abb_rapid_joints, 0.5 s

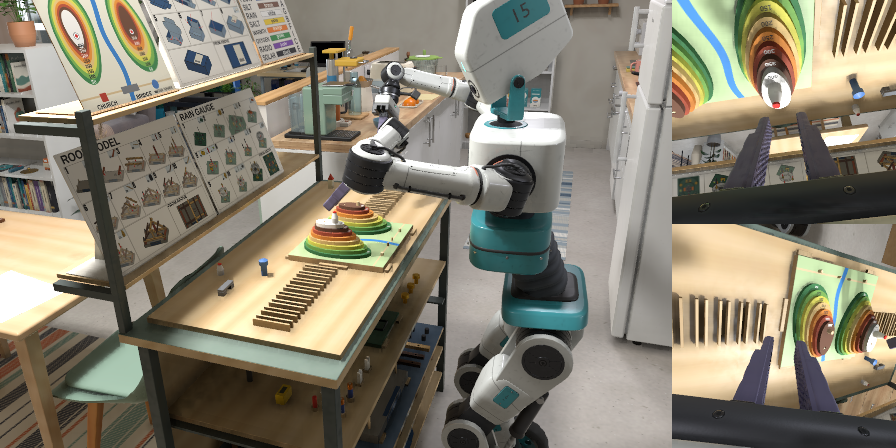R joints 115 67 -96 93 126 -90 -146, 450 -276 1073, 3 50 -87, 5 86 50, 26. L joints 106 32 -91 123 -115 87 88, 496 78 1033, 65 -4 -75, 7 100 1, 32. Torso joints 327. Base. Camera 8 1482 1574, 30 -88 -38, -95 -31 -4
T_ROB_R: MoveAbsJ [114.9,66.6,-96.0,92.6,126.5,-90.2,-145.7], vmax, fine, tool0;
T_ROB_R: g_MoveTo 26.0;
T_ROB_L: MoveAbsJ [106.4,32.1,-91.0,123.2,-115.1,87.5,88.3], vmax, fine, tool0;
T_ROB_L: g_MoveTo 31.9;
Set_torso [326.8];
Set_base [0.0,0.0,0.0];

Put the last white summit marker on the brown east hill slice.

T_ROB_R: MoveAbsJ [115.0,66.6,-95.9,92.5,126.5,-90.3,-145.7], vmax, fine, tool0;
T_ROB_L: MoveAbsJ [102.9,39.5,-93.3,109.0,-113.6,76.9,69.2], vmax, fine, tool0;
Set_torso [325.9];
Set_base [0.1,0.0,0.0];
